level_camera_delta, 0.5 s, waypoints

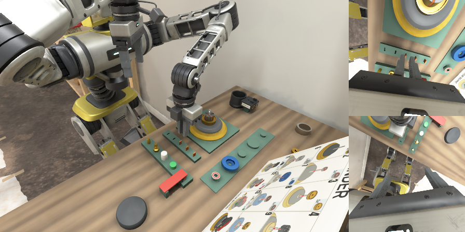R -118 217 505, 0 100 0, -16 0 -99, 92. L 25 440 463, 0 100 0, 70 0 -71, 13. Base. Camera 1289, -1 63 78, 100 1 0

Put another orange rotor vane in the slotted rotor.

R500500500 L494508496500508500500 B500500500
